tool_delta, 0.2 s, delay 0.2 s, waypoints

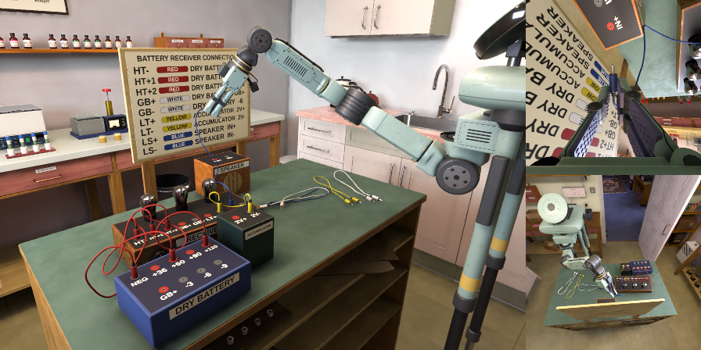R -154 176 1070, -58 81 4, 21 20 -96, 10. Base. Camera 482, 0 35 94, 100 -1 0

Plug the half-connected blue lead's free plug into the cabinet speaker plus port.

R542479594503483531498 B500500500
